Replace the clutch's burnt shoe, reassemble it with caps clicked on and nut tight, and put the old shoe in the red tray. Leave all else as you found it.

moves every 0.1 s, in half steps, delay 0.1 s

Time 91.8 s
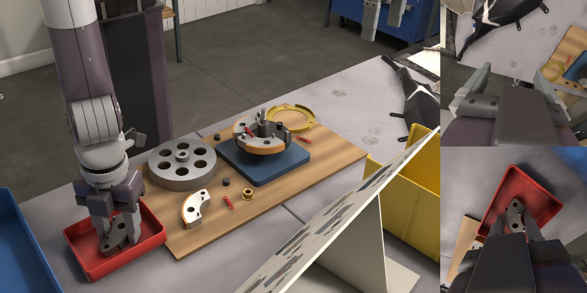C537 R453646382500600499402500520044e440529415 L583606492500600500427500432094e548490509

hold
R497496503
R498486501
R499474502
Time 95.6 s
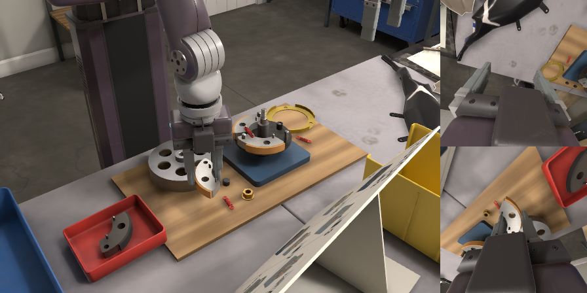C537 R490631404501600498403501476034e463517431 L583606493500600500427500432094e548490509

R544448544501390502500
R544452544501392502500
R542456543500392500500
R542460543500392500500
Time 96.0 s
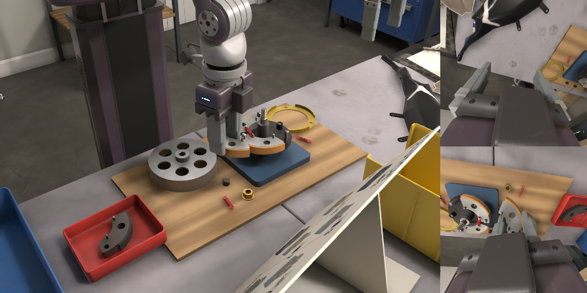C537 R499621414501600499449499414034e467508439 L583606492500600500427500432094e548490509

R542464543500392500500
R542468543500392500500
R542470543500392500500
R542474543500392500500
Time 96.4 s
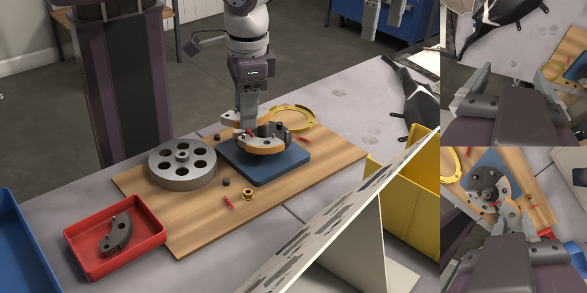C537 R509614423501600499526499404034e470504446 L583606493500600500427500432094e548490509

R542480543500392500500
R542486543500392500500
R540494542500392500500
R540506541500394500500
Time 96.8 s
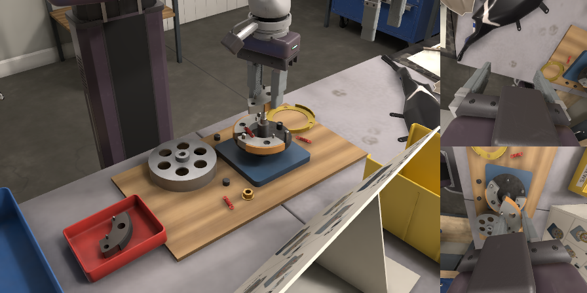C537 R518610432501600499588499452034e474503453 L583606493500600500427500432094e548490509

R539518540500400500500
R532538534500414500500
R523554527501432498500
R512554516501460498500
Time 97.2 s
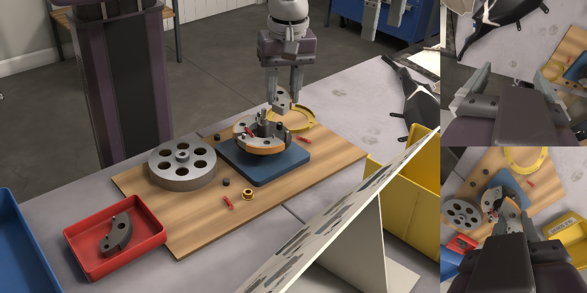C537 R526617440500600499598500518034e480509457 L583606493500600500427500432094e548490509

R504542507499482498500
R499522502
R498506501
hold
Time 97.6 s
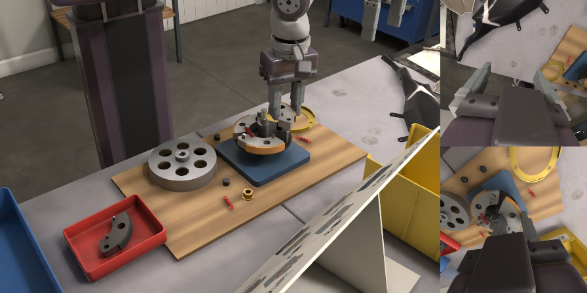C537 R528625441501600499595499531034e483516458 L583606492500600500427500432094e548490509

hold
R496504499
R496510499500502500500
R496514499
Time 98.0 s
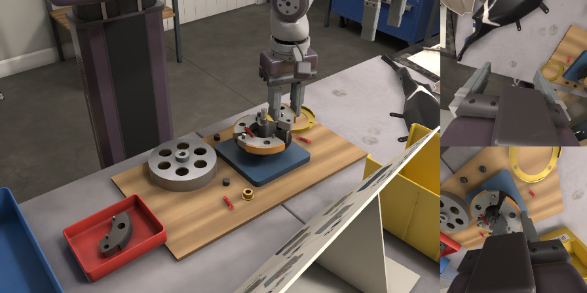C537 R528626441501600499595499531034e483517458 L583606493500600500427500432094e548490509

R496512501
R496506501
hold
R498498499
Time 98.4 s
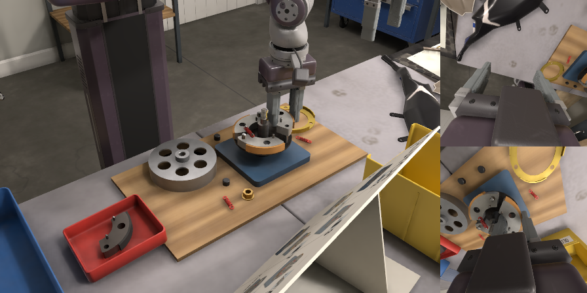C537 R527628441501600499595499530034e483519458 L583606493500600500427500432094e548490509

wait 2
R498502501
R498508501
R498512501
R498510499
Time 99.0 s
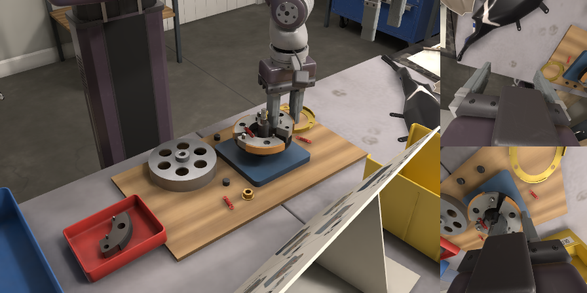C537 R527629441501600499595499530034e483520458 L583606493500600500427500432094e548490509

hold
hold
R498498501
hold
hold
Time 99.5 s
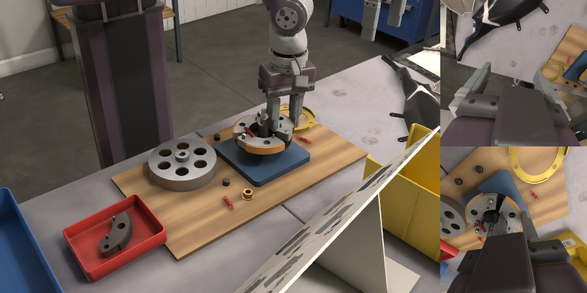C537 R528631441501600499595499530034e484522458 L583606493500600500427500432094e548490509

R498506501
R496516501
R498512499
hold
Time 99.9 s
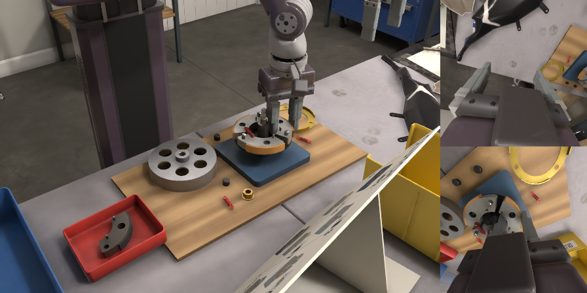C537 R527633441501600499595499530034e484524458 L583606493500600500427500432094e548490509

R498502501
hold
R496502501500500500510
R496502501501500498507
R496498501
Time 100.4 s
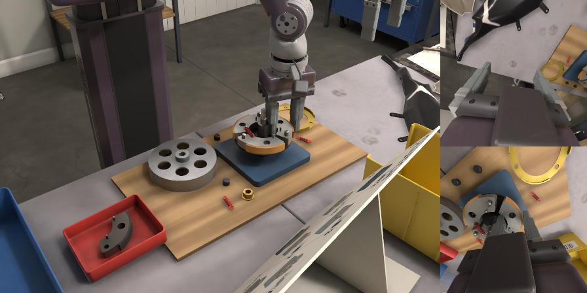C537 R528634441501600499595500530044e484524458 L583606493500600500427500432094e548490509

R498480499
R498460499500500500500
R499432502
R498414501500502500500
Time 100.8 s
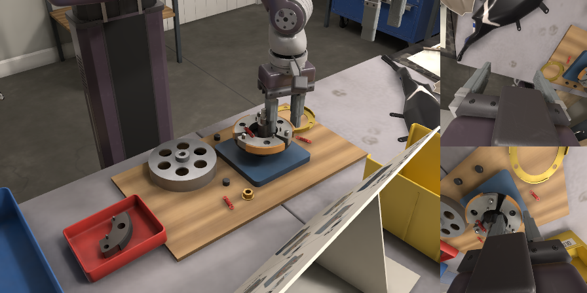C537 R527630441502600499595499530041e483521458 L583606492500600500427500432094e548490509

R495418495500512500500
R489438487501526502473
R480464474501554502500
R474486461500580500500
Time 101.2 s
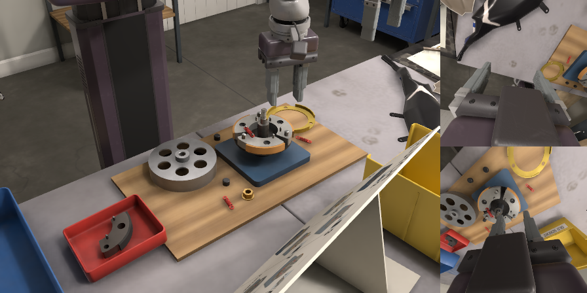C537 R527614440501600499598499521032e480508458 L583606493500600500427500432094e548490509

R467504455500598500500
R464514450500606500500
R462524450500610500500
R463530448501610498500
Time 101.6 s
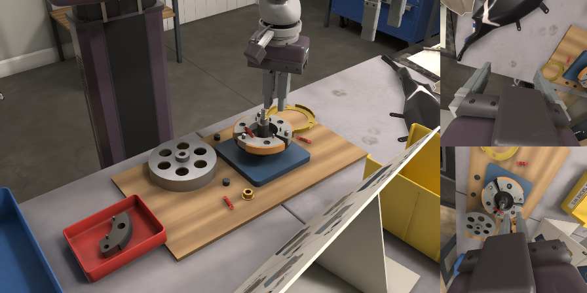C537 R521614430501600499590499456014e477507452 L583606492500600500427500432094e548490509

R462534450501610498500
R462536450500610500500
R463538448500610500500
R465540448500610500500
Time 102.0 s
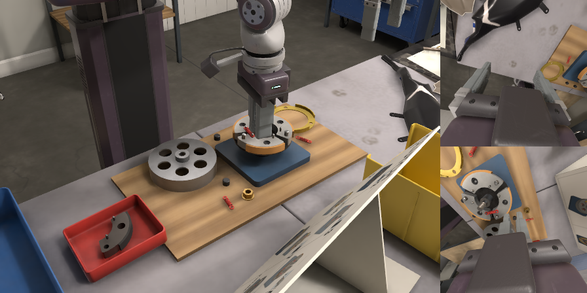C537 R513622419501600500529499404014e474512445 L583606492500600500427500432094e548490509

R464544450500610500500
R464546450498610499500
R464548450498606499500
R465548455499598498500
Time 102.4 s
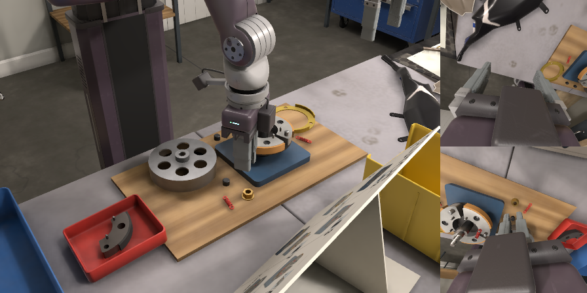C537 R506631408500600499451500413014e471521437 L583606492500600500427500432094e548490509

R472542465499576498500
R482532476500550500500
R493516490500526500500
hold
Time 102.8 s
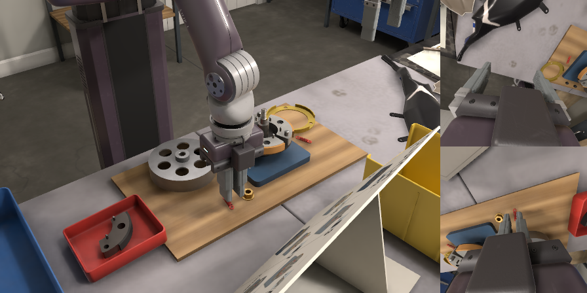C537 R501641400501600500412500453014e468530431 L583606492500600500427500432094e548490509

R498498501
hold
R496500501
R496510501
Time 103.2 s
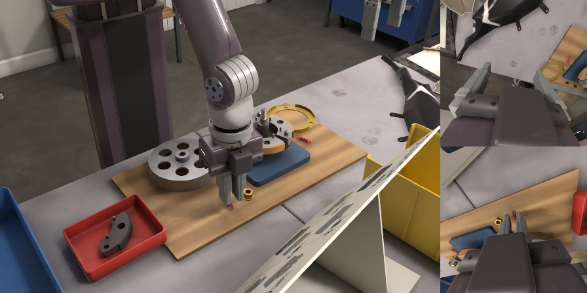C537 R501641400501600499410500457014e468531431 L583606493500600500427500432094e548490509

R498520501
R498522501
R498520501
R498512499
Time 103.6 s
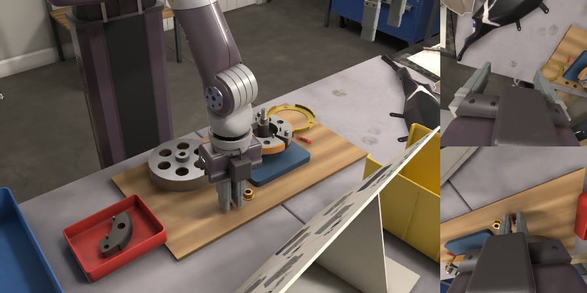C537 R500646400500600500410500457014e468534431 L583606492500600500427500432094e548490509

hold
hold
R498498501498500499486
hold
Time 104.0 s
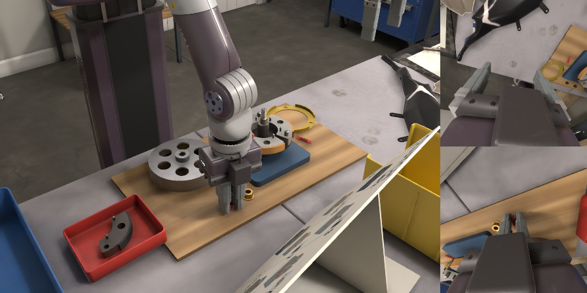C537 R500647400501600499410500457013e468536431 L583606493500600500427500432094e548490509

hold
hold
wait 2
R498484499
R499468502500502500500
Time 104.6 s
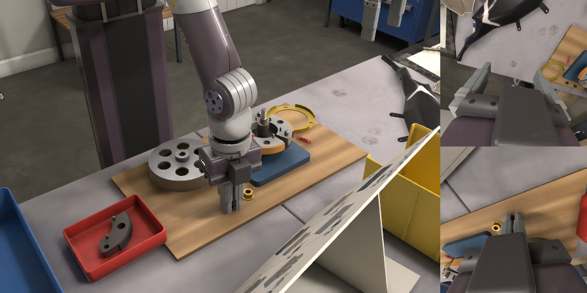C537 R500647400501600499410500457008e468536431 L583606492500600500427500432094e548490509

R507444512500512500500
R515426527502524501500
R529422546502542499500
R542428564502560499500
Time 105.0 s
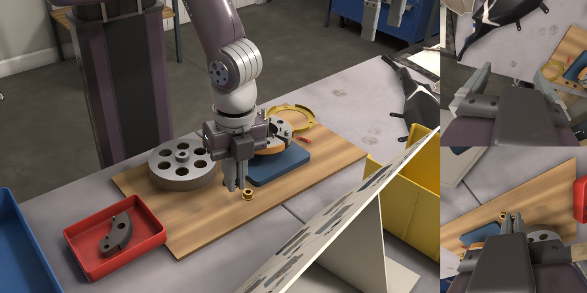C537 R503634404501600499405500468008e469525433 L583606492500600500427500432094e548490509

R550444579502572501500
R557458585502580501500
R557474587502582499500
R554486582501578498500
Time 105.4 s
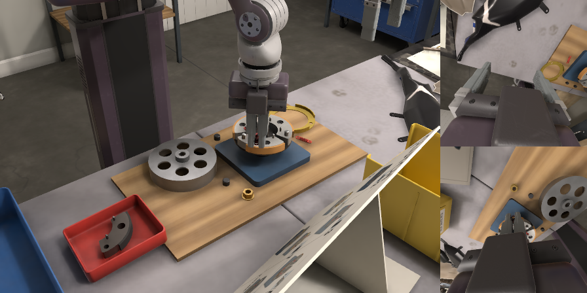C537 R514624420501600499402501521008e474515444 L583606493500600500427500432094e548490509

R539500561501558498500
R525510538502536499500
R511508520502518499500
hold
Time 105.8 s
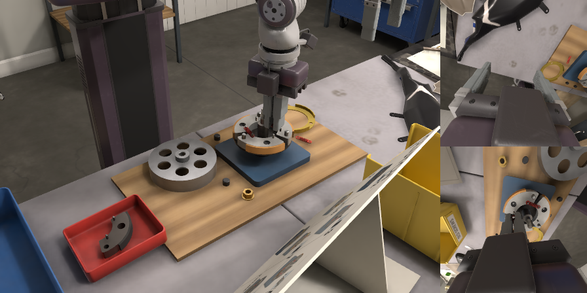C537 R522624431501600499417501555008e479515452 L583606493500600500427500432094e548490509

hold
hold
R496508499500502500500
R496520499
R496524499
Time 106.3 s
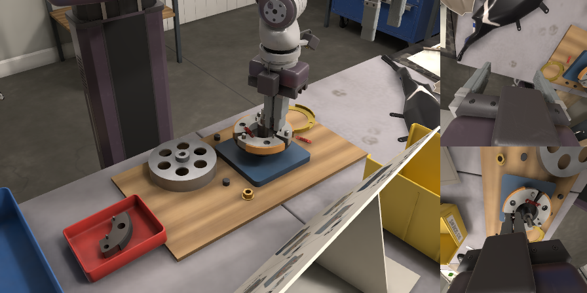C537 R522625432501600500418501557008e480516452 L583606493500600500427500432094e548490509

R496520501
R496512501
hold
hold
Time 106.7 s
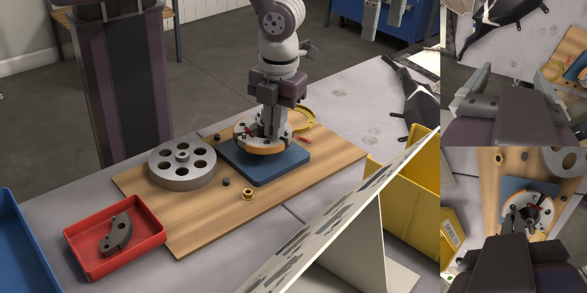C537 R522629431501600500418501557008e480520451 L583606492500600500427500432094e548490509

hold
hold
R496504501
R496508501
hold
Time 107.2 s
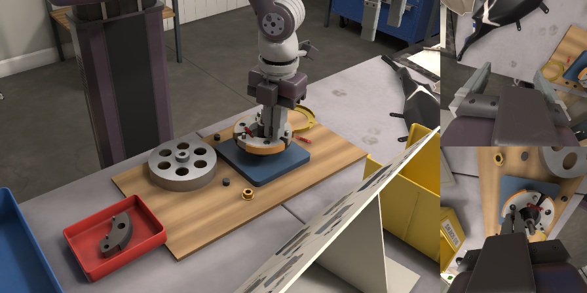C537 R522630431501600500418501557008e480520451 L583606493500600500427500432094e548490509

hold
R498500501500502500510
R498500501500502500507
R498496499
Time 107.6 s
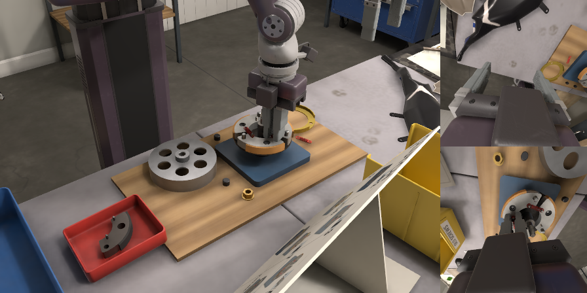C537 R522631431501600500418501558017e480521451 L583606493500600500427500432094e548490509

R498480499
R499462502498498499500
R503450505500488500500
R509446511500472500500
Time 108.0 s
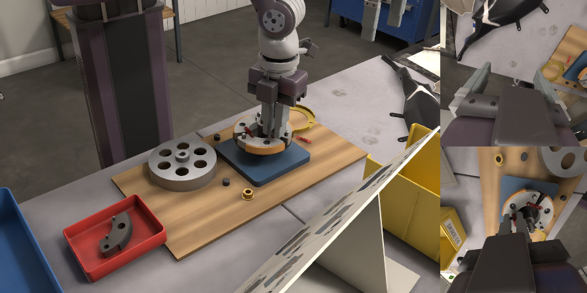C537 R522627431501600499418501557015e480518452 L583606492500600500427500432094e548490509

R521460521500446500500
R533482530500422500500
R541504539499404502500
R544518542499396502500
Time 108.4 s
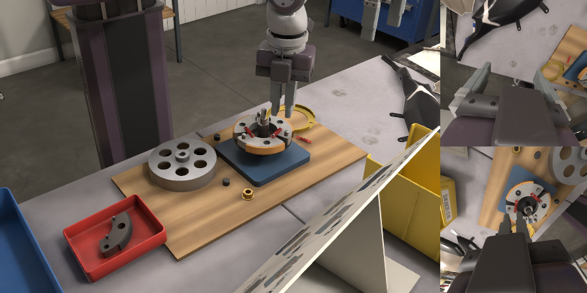C537 R527619435501600499403502524015e481513455 L583606493500600500427500432094e548490509

R544534542500392500500
R545548540500392500500
R542566537501402498500
R532576532501418498500
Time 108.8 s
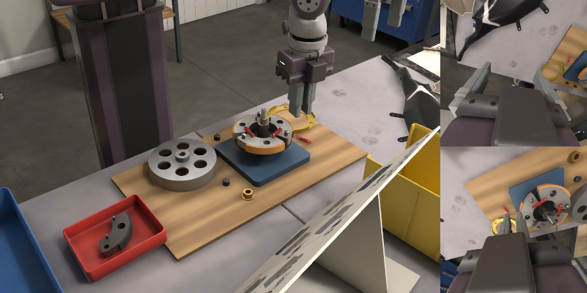C537 R537626444500600499414500448015e486524461 L583606493500600500427500432094e548490509

R519568520501446498500
R507548510499476498500
R501524504499492498500
hold
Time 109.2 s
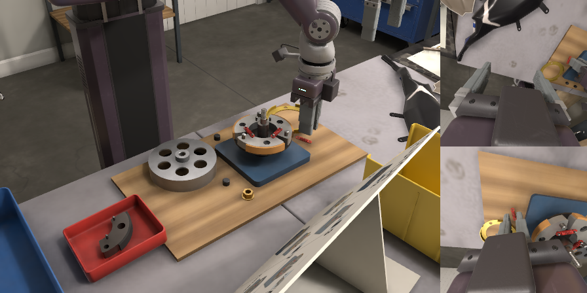C537 R542640449500600500443500418015e489540463 L583606492500600500427500432094e548489509

R498500499
hold
R496500499
R498508499
